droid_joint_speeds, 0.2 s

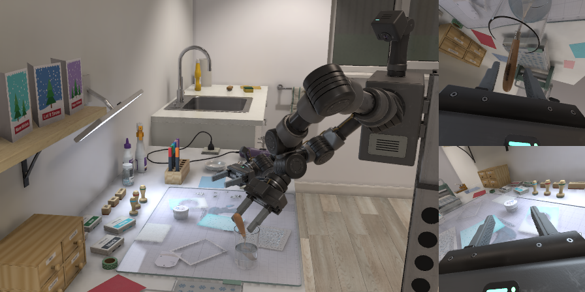R joints 42 -6 -63 66 -5 -6 -146, 603 248 858, 50 86 -10, 87 -50 0, 70. L joints -32 114 -6 129 -66 -58 -142, 364 660 914, 39 70 -60, -92 35 -19, 47. Torso joints 680. Camera -10 1720 1438, 37 -89 -27, -92 -39 1

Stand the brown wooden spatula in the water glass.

[0.00, 0.00, 0.00, 0.00, 0.00, 0.00, 0.00, 0.37, 0.01, 0.00, 0.00, 0.00, 0.00, 0.00, -0.01, 0.46, 0.000]
